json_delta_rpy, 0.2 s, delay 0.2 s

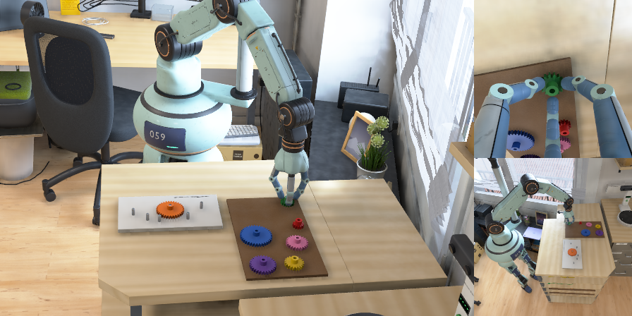R 340 482 32, 3 3 -100, 22 97 4, 27, tips 0 -22 147, 19 11 147, -19 10 147. Base. Camera 1882 794 1042, -83 -25 -50, -32 94 6

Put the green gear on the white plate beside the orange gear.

{"arm": {"position": {"x": 0.0, "y": -0.1, "z": -1.2}, "grip": 0.02, "thumb": {"thumb_x": 0.0, "thumb_y": 2.1, "thumb_z": 0.0}, "index": {"index_x": -1.6, "index_y": -0.9, "index_z": 0.1}, "middle": {"middle_x": 2.7, "middle_y": -1.0, "middle_z": 0.1}}}
